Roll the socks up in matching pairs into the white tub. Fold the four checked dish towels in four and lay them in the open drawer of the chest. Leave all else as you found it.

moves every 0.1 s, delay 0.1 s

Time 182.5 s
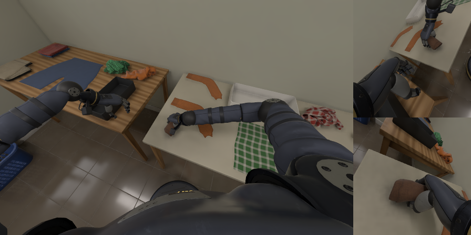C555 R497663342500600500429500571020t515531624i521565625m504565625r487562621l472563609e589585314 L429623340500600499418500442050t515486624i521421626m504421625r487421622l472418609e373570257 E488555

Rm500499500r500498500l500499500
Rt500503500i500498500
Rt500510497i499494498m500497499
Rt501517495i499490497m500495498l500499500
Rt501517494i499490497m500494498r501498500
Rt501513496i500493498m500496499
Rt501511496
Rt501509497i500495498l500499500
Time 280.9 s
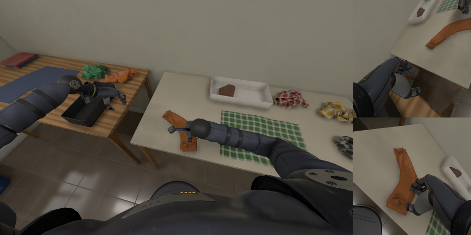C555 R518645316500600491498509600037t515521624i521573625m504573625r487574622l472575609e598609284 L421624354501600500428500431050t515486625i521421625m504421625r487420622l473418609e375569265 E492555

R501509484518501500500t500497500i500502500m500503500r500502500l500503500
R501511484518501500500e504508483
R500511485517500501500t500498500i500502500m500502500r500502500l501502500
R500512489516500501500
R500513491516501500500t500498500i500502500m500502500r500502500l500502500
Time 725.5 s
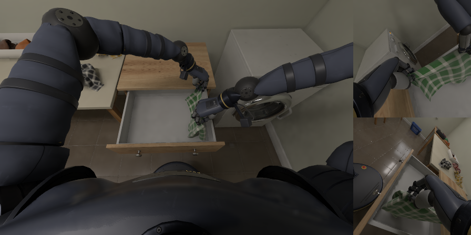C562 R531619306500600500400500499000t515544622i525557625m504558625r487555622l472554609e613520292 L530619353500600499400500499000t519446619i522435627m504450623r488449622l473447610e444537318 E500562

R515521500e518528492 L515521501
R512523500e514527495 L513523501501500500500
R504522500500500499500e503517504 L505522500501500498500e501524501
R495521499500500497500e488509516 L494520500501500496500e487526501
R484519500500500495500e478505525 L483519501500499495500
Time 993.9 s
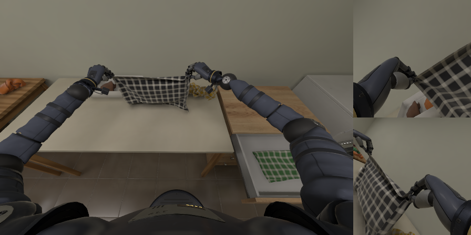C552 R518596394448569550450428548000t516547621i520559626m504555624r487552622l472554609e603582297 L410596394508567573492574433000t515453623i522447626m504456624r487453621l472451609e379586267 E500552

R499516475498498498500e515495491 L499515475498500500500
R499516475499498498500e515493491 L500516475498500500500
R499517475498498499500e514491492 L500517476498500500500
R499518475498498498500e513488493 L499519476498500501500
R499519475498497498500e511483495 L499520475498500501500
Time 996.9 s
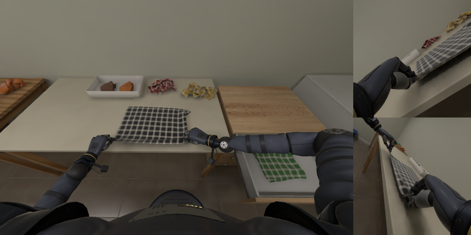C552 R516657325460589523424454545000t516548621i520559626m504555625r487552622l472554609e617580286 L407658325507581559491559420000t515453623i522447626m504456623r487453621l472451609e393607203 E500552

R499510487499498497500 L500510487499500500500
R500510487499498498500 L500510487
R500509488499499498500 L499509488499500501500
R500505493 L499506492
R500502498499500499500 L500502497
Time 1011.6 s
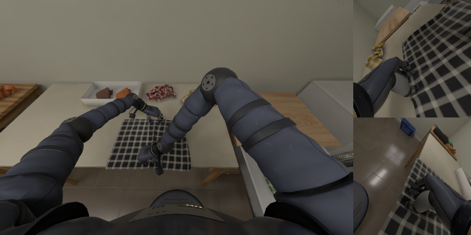C552 R464664299500600500400500501027t515524625i521566626m504567626r487566621l472569609e529549312 L465664367501600500400501500033t515476625i521428626m504429626r487429621l473427609e415588302 E500552

R500502500t501501499i500501500 Li500502500
R500503500 Lt501500500i500500501r500503500l500503500
Rt501506499i500499500m500498500r500494500l500494500 Lt501489498i500505499m500503499r500505500l500505500
R500502500t501512498i500496499m500497499 Lt502476493i500512497m500507498
Rt502519495i500492498m500495498 Lt503468488i500517495m500510497r500503500l500503500
Rt502521493i500490497m500495498r500498500 Lt502478492i500512497r500503500l500503500
Rt502518493i500490497m500494498r500498500l500499500 Lt501488496i499508498m500506499r500504500l500504500
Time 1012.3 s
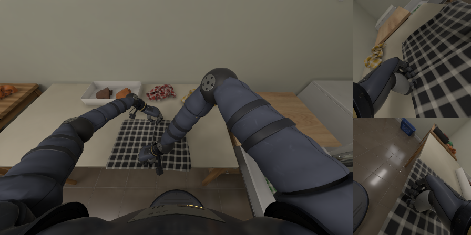C552 R464664299500600500400500501014t516535623i521563624m504564625r487562622l472563609e529550312 L465665367501600500400501500003t517456619i521440623m504436623r487434621l472432609e415588302 E500552

R500501501t501510496l500499500 L500501500t500494499i499506499r500504500l500504500
R500501501t500505499i499495499m500498500r500498500l500498500 Lt500499500i500504499m500503500r500504500l500504500
R500502500t500501501i499497500r500498500l500498500 L500502500t499502502i500503500m500502501r500504500l500503500
Rt499498501i500498500m500501501r500498500l500498500 L500503500t499505503i500501500m500501501l500503500
Rt499496502i500499500r500497500l500497500 Lt499506503i500500501m500500501r500502500
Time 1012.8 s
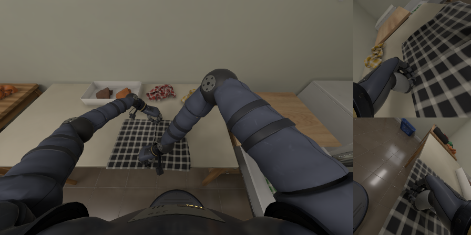C552 R464665299499600500400499501000t517545620i521559624m504558623r487559622l472561609e530550312 L465665367501600500400501500000t517455620i521440624m504439624r487440621l472438609e416588302 E500552

R500503501t499495502i500500501m500501501 Lt499505502m500500501r500502500l500503500
Rt499494502i500501501 Lt500505502r500502500
Ri500502501 L499504500t500504501i500498501m500499501r500501500l500501500
Rt500495502i500503501m500501501r500502500l500503500 Lt500505501i500497501m500498501r500498500l500497500
Rt500494502m500502501r500505500l500505500 Lt499507501i500496501m500497501r500494500l500494500
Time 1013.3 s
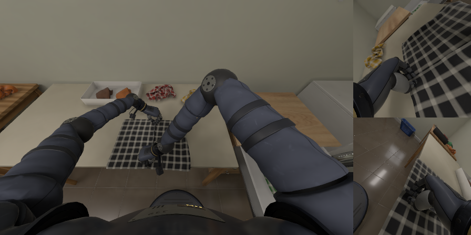C552 R464665299499600500400499501005t515539622i521558624m504559624r487556622l472558609e530550313 L465664367501600500400501500006t516462623i521441624m504441624r487443621l472442609e416588302 E500552

Rt500494502i500503501r500505500l500505500 Li500495501m500496501r500494500l500493500
Rt500493502i500503501m500503501 L499504500t500507501m500496501
R501503500t500492502i501504501 Lt500506501i501495501m500496501
Rt500498501i500502501m500501501r500495500l500495500 L499503500t500499500i500499500m500499500r500506500l500506500
R501503500t500504499i500498500m500498500 Lt501490498i500504499m500502500
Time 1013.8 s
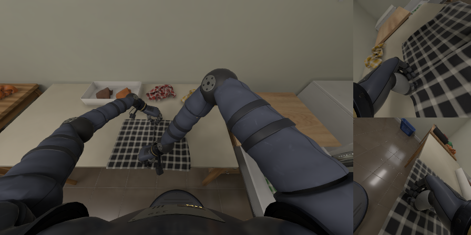C552 R464664299499600500400499501009t515537623i521560625m504561625r487561622l472564609e530550312 L465664367501600500400501500014t515468624i521439625m504438625r487437621l472434609e416588302 E500552

Rt501509497i500495499m500497499 L499504500t502481494i500509497m500505498
Rt501511496i500494498m500496498r500498500l500498500 Lt503475490i500513496m500507498
R501502501t502514494i500493497m500496498 Lt504474486i499514494m500507497
Rt502515494i499492497m500496499r500499500l500499500 Lt503476487i499513495
R500502500t503524488i499487495m500495498 Lt504474485i499515494m500508497r500501500l500501500
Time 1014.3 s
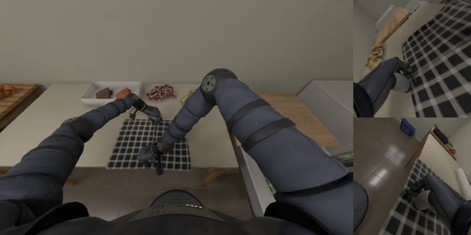C552 R464665299499600500400499501000t516543621i521557624m504556623r487556622l472558609e530550312 L465665367501600500400501500000t516456621i521444623m504441623r487443621l472441609e416588302 E500552

R500502500t504528484i499484493m500494497 Lt504473485i499516494l500502500
Rt504527485i499483493r500499500l500499500 L500503500m501509497r500502500
R500503501t503525486i499484493m501495498 L500504501i500517493l501502500
Rt504528484i500482493m501494498r500499500l500498500 Lt505472484m501509497r500502500
Rr500499500 L499504500i500518493m500510497l500502500
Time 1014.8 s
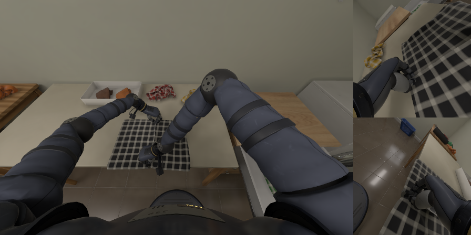C552 R464665299499600500400499501000t515545621i519558624m504555623r487555622l473557609e530550313 L465665367501600500400501500000t516456621i522444624m504442624r487445621l472443609e416588302 E500552

Rt504528483i500481492m500493497 L499503499t503471484
R500503499t504529483i497481492m500492497r500498500l500499500 Lr500501500
L499504500t503469483i497518492m501510496r500502500l500501500
Ri496481492 Ll500501500
Ri497480491l500499500
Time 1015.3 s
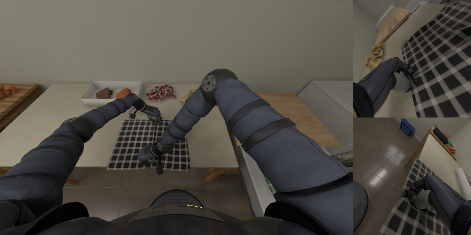C552 R464665299499600500400499501000t516547621i523557625m504554624r487553622l473555609e530550313 L465664367501600500400501500000t517456622i522444624m503443624r487447621l472445609e416588302 E500552

Rt504529483m501492496r500499500 Lt504469482i498519491l500501500
Ri494481492m501491496l500499500 Lm501511496
R501501499l500499500 L499503500t504469482i499520491
R501496499 L499496500
R501489499t504529483i490485493r500499500l500499500 L499490500r500501500
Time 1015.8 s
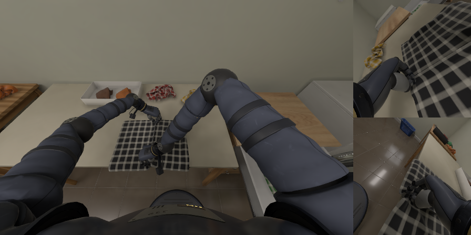C552 R464664299499600500400499501000t516548621i529553624m505555625r487552622l473554609e530549312 L465664367501600500400501500000t516456622i521444625m504444625r487448621l472446609e415588302 E500552

R501483499m500490495 L499484501t503468481m500511494l501501500
R501481498i493482492 L500481500
R501480499t507527483i499479490 L500479499500500501500i494519491r500501500
R500479499500500499500 L500479499l500501500
R500477499 L499478500499500501500i495520491
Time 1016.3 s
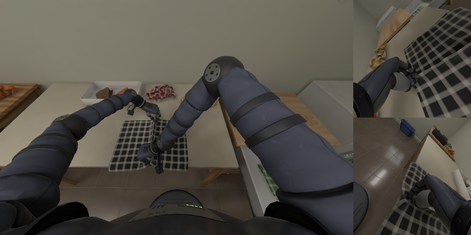C552 R464655298499600500400499501000t513549621i521557626m503557625r487551622l473553609e529538311 L465655366500600500400500501000t518456622i522443625m504445625r487449621l473447609e410583301 E500552

R499476498500499501500 L498475500i499522491
R498474498500499502500 L498473499500500502500m501510496
R497472498500500502500 L497472499500500503500i498522490
R496470499500500503500 L495470498500500503500t503468481
R494469498500500503500 L493469498500500502500t503467481i498522490m501510495r500501500l500501500
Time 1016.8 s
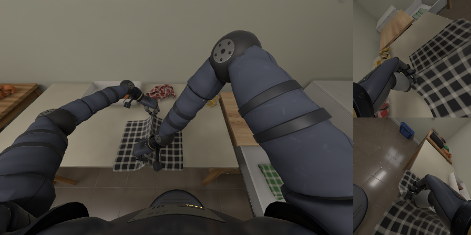C552 R463642297498600500400498500000t515549621i524557626m504557625r487551622l473553609e531528309 L463643366497600500400497501000t517456622i521444626m503445625r487449621l473448609e406577302 E500552

R492469498500500503500 L493469498500500502500
R492469498499500503500 L493468497500499503500
R493469497499500503500 L493468497500500503500
R494470497500499503500 L493470498499500503500
R494471498500499503500m501488494 L494471498499500503500i498523489
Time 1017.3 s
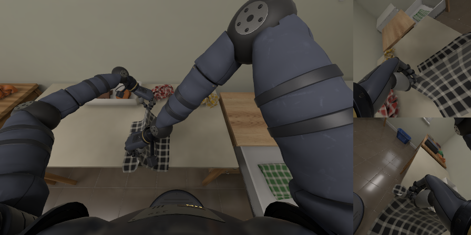C552 R460625296492600500400492500000t515549621i524557626m504557625r487551622l473553609e535516305 L459625365492600500400492500000t517456622i521443626m503445625r487450621l472449609e400568301 E500552

R494472498500500503500 L494472497500500503500
R494473497500500503500 L494474497500500503500
R494475497 L494475497
R495478497500500502500 L494477498500499502500
R495480498500500502500 L495479498500499502500
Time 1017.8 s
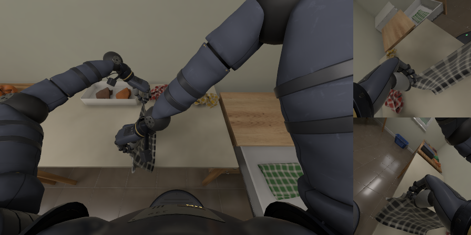C552 R456610295487599500401487499000t515549621i524556626m503557625r487551622l473553609e539507301 L456611363487599500401487500000t518455622i522443626m503445625r487450621l472449609e397560300 E500552

R496481498500500502500 L496481498499500502500
R496482498499500502500 L496482498499500502500
R497484498499500502500 L496484498500500502500
R497486499500500502500 L496486499
R498492499 L498492499500500501500
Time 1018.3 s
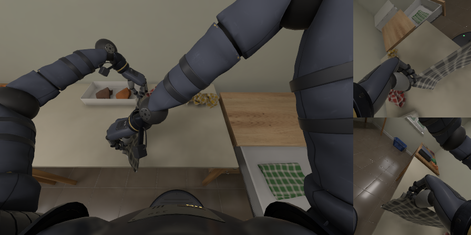C552 R454600294484599499401484500000t515549621i524556626m503557625r487551622l473553609e542502298 L453600362483599499401483499000t518455622i522443626m503445625r487450621l472449609e396555299 E500552

hold
R500500500 L500500500
hold
hold
hold
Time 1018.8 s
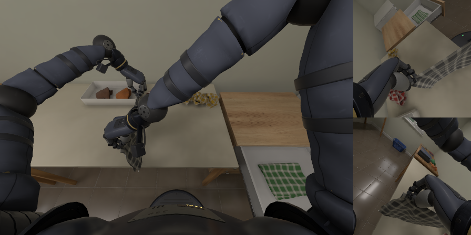C552 R453598293483599499401483499000t515549621i524556626m503557625r487551622l473553609e543501297 L452598362482598499402482499000t518455622i522443626m503445625r487450621l472449609e396554299 E500552

hold
hold
hold
hold
hold
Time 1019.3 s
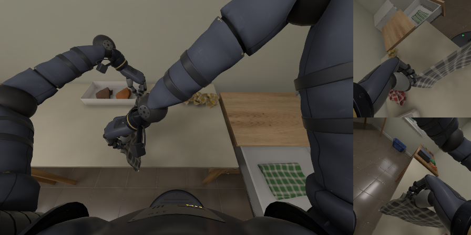C552 R453598294483599499401483499000t515549621i524556626m503557625r487551622l473553609e543501298 L452598362482598499402482499000t518455622i522443626m503445625r487450621l472449609e396554299 E500552

hold
hold
hold
hold
hold
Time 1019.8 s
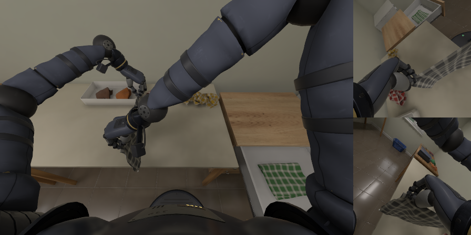C552 R453598294483599499401483499000t515549621i524556626m503557625r487551622l473553609e543501298 L452598362482598499402482499000t518455622i522443626m503445625r487450621l472449609e396554299 E500552

hold
hold
hold
hold
hold
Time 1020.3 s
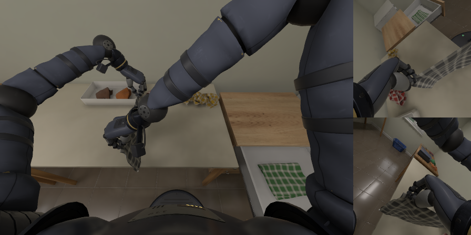C552 R453598294483599499401483499000t515549621i524556626m503557625r487551622l473553609e543501298 L452598362482598499402482499000t518455622i522443626m503445625r487450621l472449609e396554299 E500552

hold
hold
R500501500 L500501500
R500506499 L501506499
R501511499 L501511499
R502514499 L502513499
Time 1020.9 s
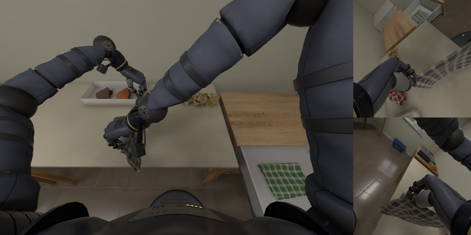C552 R453600293483599499401483499000t515549621i524556626m503557625r487551622l473553609e542502299 L452600362482598499402482499000t518455622i522443626m503445625r487450621l472449609e396555299 E500552

R503513499 L503513499501500499500
R504512499501499500500 L504512499
R504512499 L504511499
R507511499500500500500 L508511499
R511509500 L511510499
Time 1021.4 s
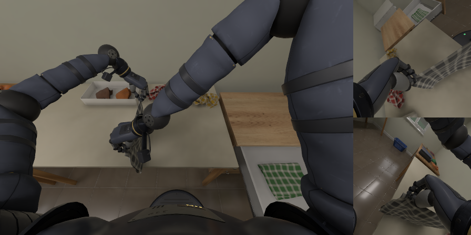C552 R455606293483599500401483498000t515549621i524556626m503557625r487551622l473553609e541506301 L454606362483599500401483499000t518455622i522443626m503445625r487450621l472449609e396557299 E500552

R515509500 L514509500
R517509500 L517509500
R518510500 L518510500
R518511500e516511509 L518511500
R517512500e518514511 L518512500
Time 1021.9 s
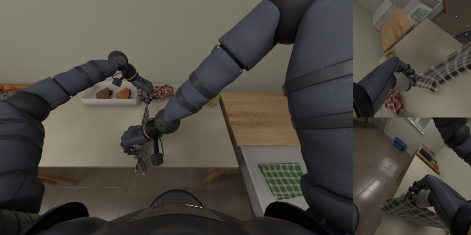C552 R462612293483598500402483499000t515549621i524556626m503557625r487551622l473553609e546509304 L462612362483599500401483499000t518455622i522443626m503445625r487450621l472449609e399560302 E500552

R517513500e515513509 L518513500
R518515500e511511507 L518514500
R518516500e510510506 L517515499500500501500
R518516500500500501500e511512506 L517516499
R518517499e513514507 L518517499
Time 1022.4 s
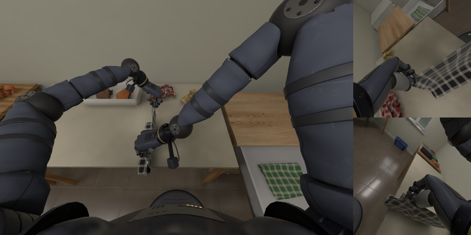C552 R473620293482598500402482499000t514549621i524556626m503557625r487551622l473553609e555517309 L472620362482598500402482499000t518455622i522443626m503445625r487450621l472449609e407564305 E500552

R518517500e514516507 L519518500
R519518500 L519518500
R519519499 L519518500
R519519500 L519518500
R520518500e522522505 L520519499500500501500
